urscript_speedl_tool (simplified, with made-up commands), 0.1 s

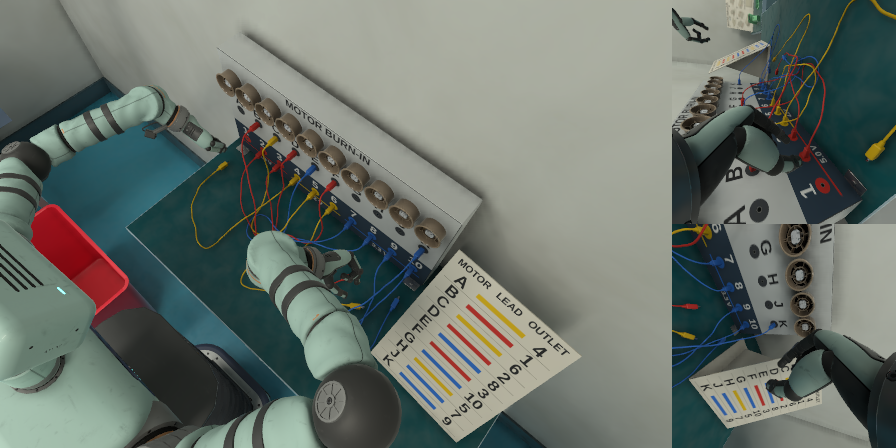R 56 774 262, 42 82 -38, 68 0 73, 12, tips 13 22 104, 13 57 105, 6 36 62. L -273 930 704, 39 82 42, -73 -1 69, 12, tips 12 -22 105, 13 -57 105, 5 -36 62. Base. Camera 1075, 3 89 45, 100 -4 0

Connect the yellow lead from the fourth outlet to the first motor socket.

right: speedl(in_tool([0.025, -0.002, -0.026, 0.00, -0.05, 0.00]), a=5)
right: rq_move(215)
right: set_thumb([0.000, 0.000, 0.000])
right: set_index([0.000, 0.000, 0.000])
right: set_middle([0.000, 0.000, 0.000])
left: speedl(in_tool([0.007, 0.030, 0.008, 0.03, 0.00, -0.02]), a=5)
left: rq_move(218)
left: set_thumb([0.000, 0.000, 0.000])
left: set_index([0.000, 0.000, 0.000])
left: set_middle([0.000, 0.000, 0.000])
set_base([-0.007, 0.115, -0.02])
